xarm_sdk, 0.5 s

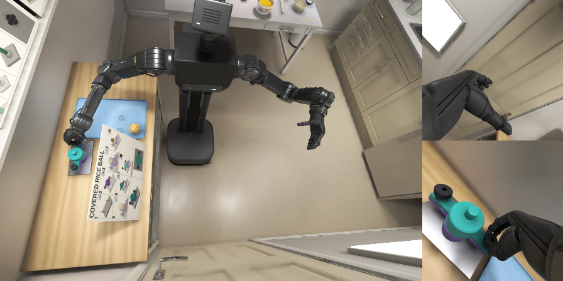R 312 -646 77, 0 0 -100, 21 -98 0, 17, tips 3 24 103, 22 51 105, 5 56 106, -8 35 47, -18 35 42. L 450 368 523, 48 -88 -2, -86 -47 20, 81, tips 13 10 103, 18 -89 104, 3 -89 105, -11 -90 102, -24 -88 86. Base. Camera 730 -114 1161, -37 16 -92, 5 99 15
right.set_servo_cartesian([311.8, -646.0, 76.7, 179.9, -0.1, 11.9])
right.set_gripper_position(178)
right.move_thumb(2.8, 24.1, 102.9)
right.move_index(21.8, 51.0, 104.9)
right.move_middle(5.1, 56.2, 105.8)
right.move_ring(-8.0, 34.7, 47.3)
right.move_little(-18.1, 35.0, 42.5)
left.set_servo_cartesian([449.8, 367.6, 522.8, 97.1, -78.6, 21.5])
left.set_gripper_position(850)
left.move_thumb(12.6, 10.3, 103.3)
left.move_index(17.8, -89.0, 104.3)
left.move_middle(3.3, -89.5, 105.3)
left.move_ring(-10.6, -90.1, 102.1)
left.move_little(-23.7, -87.9, 85.8)
base.move(0.0, 0.0, 0.0)

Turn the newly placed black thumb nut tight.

right.set_servo_cartesian([308.8, -646.6, 77.1, 180.1, 0.2, 11.5])
right.set_gripper_position(261)
right.move_thumb(1.4, 19.5, 103.0)
right.move_index(20.9, 55.3, 104.6)
right.move_middle(5.0, 60.6, 106.1)
right.move_ring(-8.0, 33.7, 48.5)
right.move_little(-18.0, 34.6, 43.8)
left.set_servo_cartesian([448.5, 367.5, 523.2, 96.9, -78.7, 21.6])
base.move(-0.1, 0.0, -0.1)
